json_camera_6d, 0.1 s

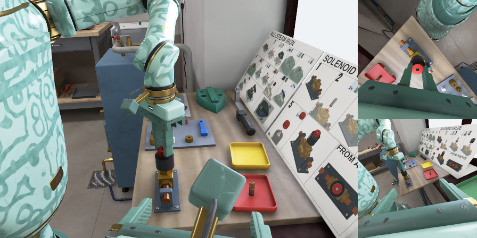R 21 107 297, 18 -9 98, 98 7 -17, 110. L -35 66 633, 4 90 44, -61 -33 72, 25. Camera 465, -5 -89 -45
{"right": {"position": [0.021, 0.107, 0.297], "rotation": [0.057, -0.993, -0.104, 0.983, 0.074, -0.171], "gripper": 0.110}, "left": {"position": [-0.035, 0.066, 0.633], "rotation": [-0.794, 0.294, -0.532, -0.607, -0.327, 0.725], "gripper": 0.025}}

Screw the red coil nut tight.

{"right": {"position": [0.021, 0.107, 0.297], "rotation": [0.057, -0.993, -0.104, 0.983, 0.074, -0.171], "gripper": 0.110}, "left": {"position": [-0.035, 0.065, 0.633], "rotation": [-0.788, 0.295, -0.541, -0.615, -0.327, 0.718], "gripper": 0.000}}
